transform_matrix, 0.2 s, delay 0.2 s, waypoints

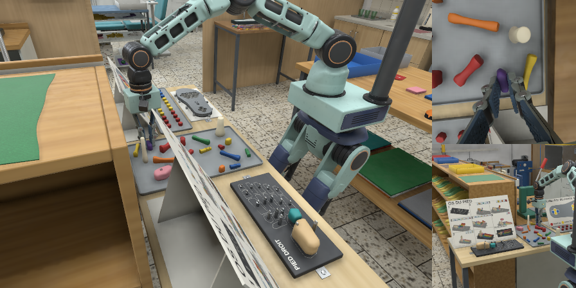R 660 -85 893, 0 0 -100, 99 14 0, 15. Base. Camera 764 697 1389, -34 -76 -55, -92 39 3
matrix: -0.143 0.990 0.003 0.660 0.990 0.143 -0.001 -0.085 -0.001 0.002 -1.000 0.893; gripper: 0.015
base: 0.000 0.000 0.000

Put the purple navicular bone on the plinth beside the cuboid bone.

matrix: -0.144 0.990 -0.005 0.659 0.990 0.144 0.000 -0.084 0.001 -0.005 -1.000 0.904; gripper: 0.000
